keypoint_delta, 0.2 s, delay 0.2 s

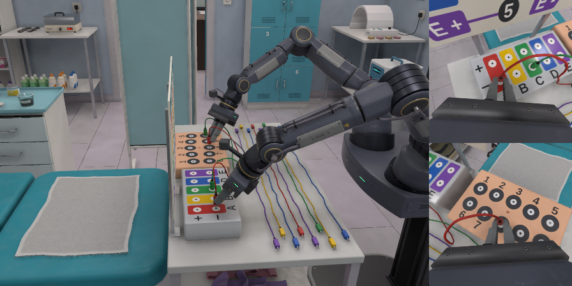R -6 591 1299, -45 82 -36, -63 0 78, 11. L 20 576 874, -53 82 21, 37 0 93, 11. Base. Camera 672, 0 43 90, 100 -1 0

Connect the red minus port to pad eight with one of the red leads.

R502509501492500508505500491 L502509499495501490503501510 B500500500
